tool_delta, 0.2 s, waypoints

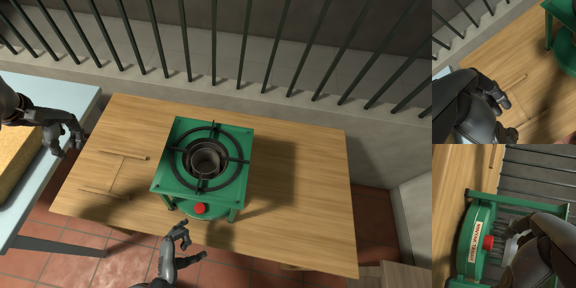R -56 683 79, 73 47 51, -49 -16 86, 58, tips 17 -4 124, 28 97 125, 6 44 75, -13 40 66. L -356 491 259, -2 90 -43, -17 -42 -89, 29, tips 17 -24 124, 26 -69 125, 6 -69 125, -13 -40 66. Base. Camera 1520, 1 87 49, 100 -1 0

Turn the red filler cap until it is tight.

done
